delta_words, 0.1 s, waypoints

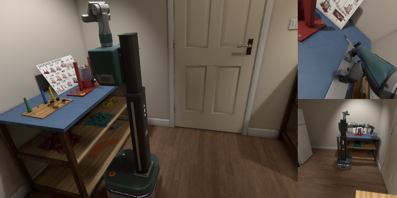R -431 516 1857, 0 100 0, -96 0 28, 74, tips 15 3 125, 23 91 125, 6 91 125, -10 42 56, -22 42 51. Base. Camera 1349, -3 43 90, 100 7 0

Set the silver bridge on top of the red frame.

R up 15 close 14t503545493i498474498m500478496r500500500l500500500 B500500500
